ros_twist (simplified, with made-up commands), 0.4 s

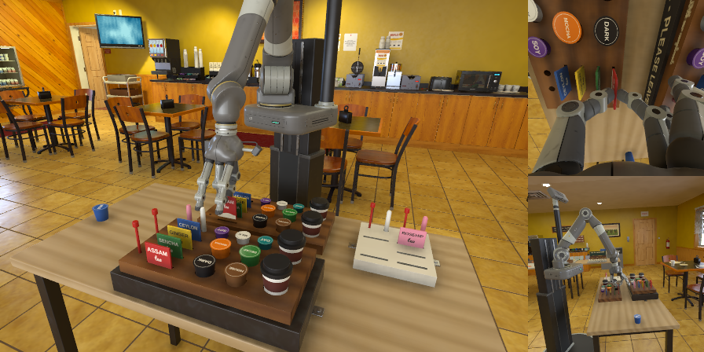R 481 174 114, 9 4 -100, 93 36 10, 0, tips 0 -14 175, 30 95 176, 0 9 178, -30 94 177. Base. Camera 1004 790 478, -70 -62 -36, -67 74 1

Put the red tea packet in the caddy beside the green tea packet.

twist: {linear: {x: 0.001, y: 0.000, z: -0.007}, angular: {x: 0.00, y: 0.00, z: 0.00}}
gripper: {position: 0.000}
thumb: {thumb_x: 0.000, thumb_y: 0.000, thumb_z: 0.000}
index: {index_x: 0.000, index_y: 0.000, index_z: 0.000}
middle: {middle_x: 0.000, middle_y: 0.000, middle_z: 0.000}
ring: {ring_x: 0.000, ring_y: 0.000, ring_z: 0.000}
cmd_vel: {linear: {x: 0.000, y: 0.000}, angular: {z: 0.000}}
